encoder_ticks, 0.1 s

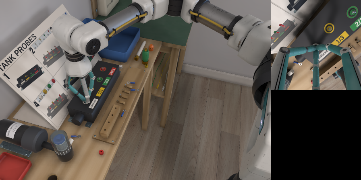R joints 101 26 -93 99 93 -88 -128, 615 -35 74, 0 0 -100, -93 -37 0, 0, tips 0 -5 199, 6 3 199, -6 4 200. Torso joints 265. Base. Camera 204 397 741, 29 -61 -73, -90 -44 1
3195,2344,987,3177,3110,1042,586,0,0,-5,199,6,3,199,-6,4,200,265,0,0,2048

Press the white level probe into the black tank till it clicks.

3190,2345,984,3177,3106,1046,586,10,0,8,194,-12,-6,191,12,-7,191,265,0,0,2048
